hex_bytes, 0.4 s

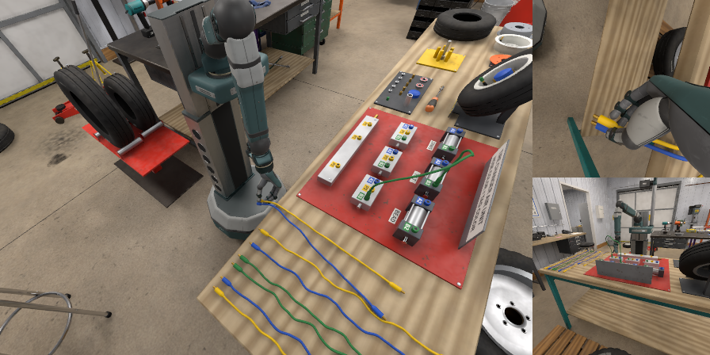R -75 774 510, -45 75 -48, 83 55 7, 10, tips 15 31 124, 24 59 125, 7 53 126. Base. Camera 1570, -7 78 62, 100 8 0

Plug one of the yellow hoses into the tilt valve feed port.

800800800800800800FFF7FF8667E97F37CC7F37F77DB7E5800800800
